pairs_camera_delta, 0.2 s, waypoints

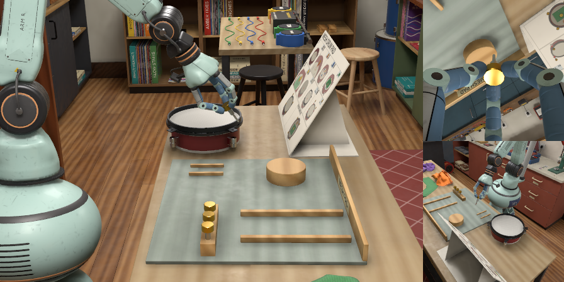R 35 -92 1529, 57 72 40, 73 -66 16, 19, tips 0 -17 146, 16 9 146, -15 8 146. Base. Camera 1538, -3 -92 -38

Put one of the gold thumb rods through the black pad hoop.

position x=+10 y=-16 z=+53 rotation rx=-10.8 ry=-22.7 rz=-1.5 grip=-14 thumb thumb_x=+0 thumb_y=+14 thumb_z=-7 index index_x=-18 index_y=-10 index_z=-10 middle middle_x=+18 middle_y=-10 middle_z=-11 | base forward=+0 left=+0 turn_left=+0.0
